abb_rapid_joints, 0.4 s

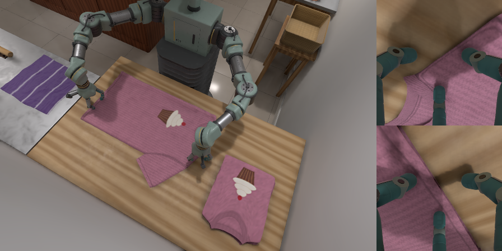R joints 96 37 -108 67 -108 95 -31, 609 -312 22, 0 0 -100, -87 -50 0, 63, tips 0 -40 146, 34 20 147, -34 20 147. L joints 93 40 -100 62 -115 100 -39, 614 352 23, 0 0 -100, 86 -50 0, 64, tips 0 40 146, 34 -20 147, -35 -20 147. Torso joints 258. Base. Camera 963 391 1003, -43 -15 -89, -45 89 7
T_ROB_R: MoveAbsJ [96.3,37.1,-107.6,66.7,-108.5,94.8,-30.6], vmax, fine, tool0;
T_ROB_R: g_MoveTo 63.4;
T_ROB_R: Set_thumb [0.0,-39.9,146.5];
T_ROB_R: Set_index [34.2,19.9,146.7];
T_ROB_R: Set_middle [-34.3,20.1,146.5];
T_ROB_L: MoveAbsJ [92.7,39.5,-100.5,61.8,-114.9,99.7,-39.0], vmax, fine, tool0;
T_ROB_L: g_MoveTo 63.7;
T_ROB_L: Set_thumb [0.0,39.7,146.5];
T_ROB_L: Set_index [34.3,-19.8,146.6];
T_ROB_L: Set_middle [-35.0,-20.1,147.0];
Set_torso [258.2];
Set_base [0.0,0.0,0.0];

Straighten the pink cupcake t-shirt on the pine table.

T_ROB_R: MoveAbsJ [95.7,36.9,-107.5,66.5,-108.5,94.3,-30.4], vmax, fine, tool0;
T_ROB_R: g_MoveTo 63.7;
T_ROB_R: Set_index [34.2,20.0,146.6];
T_ROB_R: Set_middle [-34.1,19.5,146.4];
T_ROB_L: MoveAbsJ [92.1,39.4,-100.3,61.3,-114.7,99.2,-39.2], vmax, fine, tool0;
T_ROB_L: g_MoveTo 63.9;
T_ROB_L: Set_thumb [0.0,39.8,146.5];
T_ROB_L: Set_index [34.9,-19.7,146.5];
T_ROB_L: Set_middle [-35.0,-20.2,147.0];
Set_base [-0.2,0.0,0.0];
